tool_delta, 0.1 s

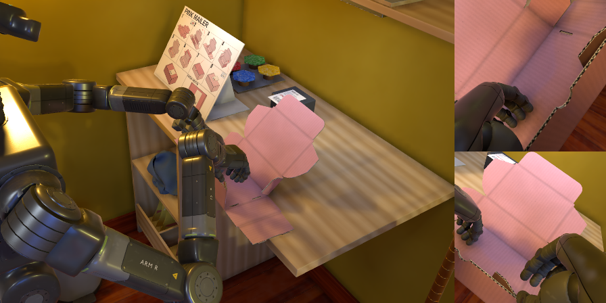R 26 782 983, -2 98 21, 77 -12 63, 13, tips 15 33 124, 21 61 126, 4 61 126, -12 61 122, -28 63 109. L -26 875 1139, -13 99 -5, -98 -14 -10, 68, tips 15 -4 124, 21 -89 124, 4 -85 124, -12 -80 121, -28 -83 109. Base. Camera 1797, 2 58 81, 100 -4 0

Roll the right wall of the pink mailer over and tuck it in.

R492496501498504502504t500496501i500503500m500503500r500503500l500503500 L499505517494500500497t499498500i500504501m500499500r500499500 B500500500
